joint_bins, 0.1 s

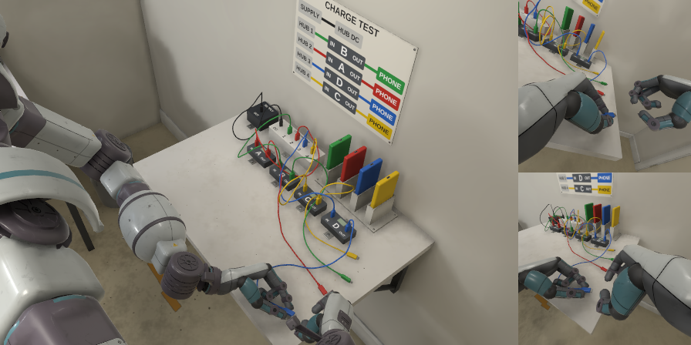R joints 56 89 -83 115 116 -14 -12, 457 -371 881, -12 49 -86, 97 23 0, 10, tips 24 37 133, 26 80 135, 9 54 93. L joints 46 16 -93 108 -29 -63 150, 438 -300 844, 22 -85 -48, -96 -28 5, 0, tips 27 -45 153, 24 -72 155, 9 -54 83. Torso joints 543. Base. Camera 73 -696 1882, 41 55 -73, 80 -60 0

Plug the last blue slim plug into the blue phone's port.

128 128 128 128 128 128 128 22 128 128 128 128 128 128 128 128 128 133 128 128 132 137 124 120 1 128 128 128 128 128 128 128 128 128 128 128 128 128
